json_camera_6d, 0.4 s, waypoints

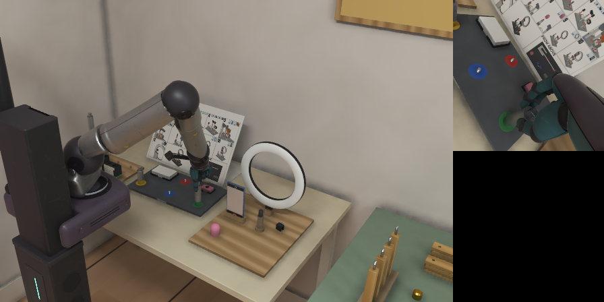R -110 129 1750, -3 88 47, 4 -47 88, 16, tips 16 30 124, 24 60 125, 7 63 125, -10 40 59, -21 41 54. Base. Camera 1781, 2 -88 -47
{"arm": {"position": [-0.110, 0.129, 1.750], "rotation": [-0.998, -0.049, 0.025, 0.045, -0.468, 0.882], "gripper": 0.016, "thumb": [0.016, 0.030, 0.124], "index": [0.024, 0.060, 0.125], "middle": [0.007, 0.063, 0.125], "ring": [-0.010, 0.040, 0.059], "little": [-0.021, 0.041, 0.054]}, "base": [0.000, 0.000, 0.000]}

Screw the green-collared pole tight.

{"arm": {"position": [-0.108, 0.127, 1.751], "rotation": [-0.561, -0.403, 0.723, 0.828, -0.252, 0.501], "gripper": 0.001, "thumb": [0.018, 0.052, 0.117], "index": [0.022, 0.051, 0.122], "middle": [0.006, 0.054, 0.121], "ring": [-0.010, 0.041, 0.056], "little": [-0.021, 0.042, 0.051]}, "base": [0.000, 0.000, 0.000]}
